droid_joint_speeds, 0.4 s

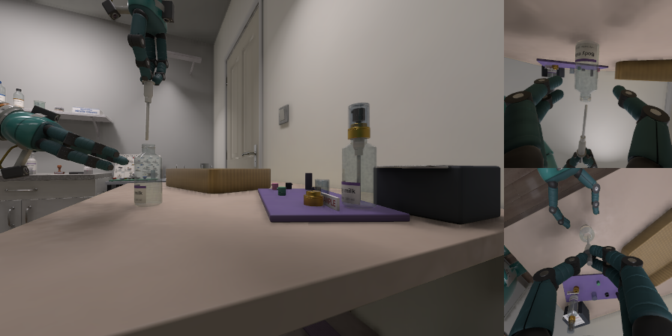R joints 151 28 -82 32 -73 111 -118, 609 -26 1102, 7 1 -100, 92 -39 6, 2, tips 0 -8 144, 12 10 146, -12 11 147. L joints 110 59 -72 69 -22 62 10, 624 33 939, -8 -93 -36, 100 -8 0, 75, tips 0 47 146, 12 -45 147, -12 -45 147. Torso joints 329. Base. Head -25 0. Camera 170 -38 922, 90 -43 0, -43 -90 0

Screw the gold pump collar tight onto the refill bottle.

[-0.05, -0.03, -0.02, -0.04, 0.00, 0.03, -0.03, 1.00, 0.000, 0.000, 0.000, 0.000, 0.000, 0.000, 0.000, 0.000, 0.000, 0.05, -0.04, -0.12, 0.02, 0.08, -0.09, -0.05, 0.48, 0.000, -0.011, 0.000, 0.000, 0.013, 0.000, 0.000, 0.013, 0.000, 0.003, 0.000, 0.000, 0.000, 0.00, 0.00]
